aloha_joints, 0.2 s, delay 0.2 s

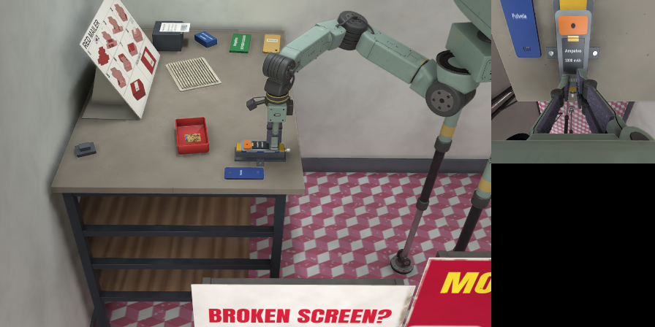R joints 51 104 -86 97 -76 92 55, 742 -8 59, 0 0 -100, -14 -99 0, 11. Torso joints 570. Base. Camera 1021 1233 1034, -12 -76 -64, -99 14 1
[0.887, 1.818, -1.496, 1.695, -1.318, 1.612, 0.962, 0.10, 0.570, 0.000, 0.000, 0.000]

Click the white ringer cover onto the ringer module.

[0.887, 1.821, -1.493, 1.691, -1.309, 1.617, 0.960, 0.10, 0.570, 0.000, 0.000, 0.000]
